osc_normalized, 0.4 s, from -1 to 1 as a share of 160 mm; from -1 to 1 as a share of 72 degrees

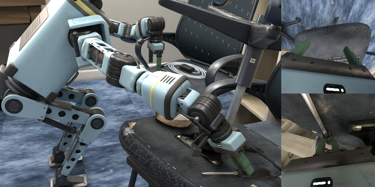R 463 -914 658, 52 -34 -78, -8 89 -44, 19. L 496 -54 645, 0 0 -100, 0 100 0, 110. Camera -22 -1484 1227, 27 86 -44, 96 -29 1

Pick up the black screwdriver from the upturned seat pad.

[-0.111, 0.009, 0.155, 0.000, 0.000, 0.000, 1.00, 0.000, 0.000, 0.000, 0.000, 0.000, 0.000, -1.00]
